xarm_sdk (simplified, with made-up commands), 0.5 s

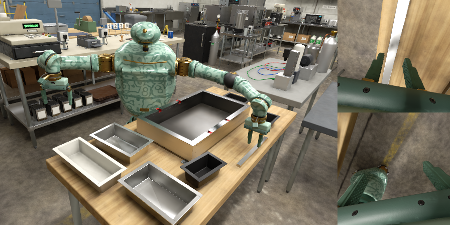R 471 -414 929, 1 -1 -100, 0 -100 1, 110. L 605 565 809, 5 6 -100, -70 -71 -8, 38. Base. Camera 1538 67 1431, -89 6 -45, 4 100 6
right.set_servo_cartesian([471.2, -414.1, 929.0, 179.7, -0.5, 0.0])
right.set_gripper_position(850)
left.set_servo_cartesian([605.3, 564.8, 808.8, -175.7, 0.4, -44.5])
left.set_gripper_position(294)
base.move(0.0, 0.0, 0.0)

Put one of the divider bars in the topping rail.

right.set_servo_cartesian([470.9, -414.4, 929.0, 179.7, -0.5, 0.0])
left.set_servo_cartesian([607.7, 568.4, 797.9, -175.6, 0.3, -43.6])
